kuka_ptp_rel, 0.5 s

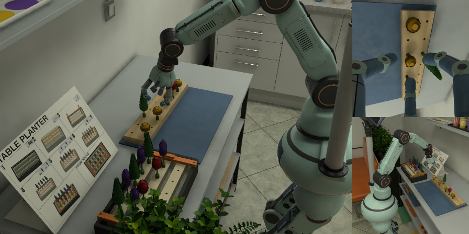R joints -17 24 96 -17 43 57, 555 119 208, 27 -11 -96, 84 -46 29, 46, tips 0 -31 146, 27 15 147, -26 16 147. Torso joints 309. Base. Camera 80 1215 981, 28 -76 -59, -94 -34 0

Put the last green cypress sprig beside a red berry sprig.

PTP_REL {A1 7.86, A2 11.61, A3 -13.73, A4 -1.65, A5 -0.41, A6 2.45}
GRIP(45.8)
